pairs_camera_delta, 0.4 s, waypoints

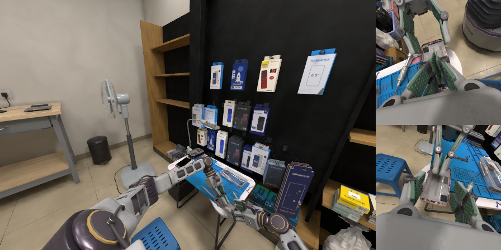R 249 454 681, -52 22 82, 80 -21 57, 66. L 206 437 722, 42 85 -32, -82 20 -54, 3. Camera 691, 0 -94 -34

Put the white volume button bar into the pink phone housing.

R: position x=+0 y=+0 z=+0 grip=-9 | L: position x=+0 y=+0 z=-1 grip=-3
